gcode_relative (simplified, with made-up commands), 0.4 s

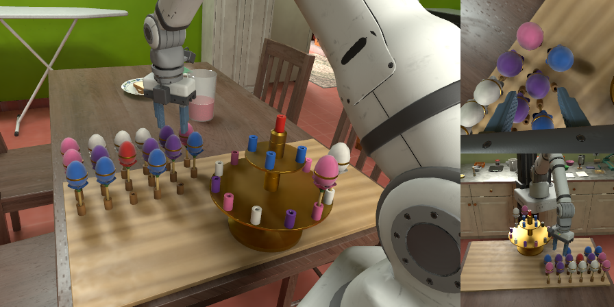R 662 -193 178, 3 -10 -99, -94 -35 0, 52. Base. Camera 77 297 535, 55 -68 -49, -75 -66 7

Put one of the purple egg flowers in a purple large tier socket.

G91 G1 X0.6 Y0.1 Z-2.4
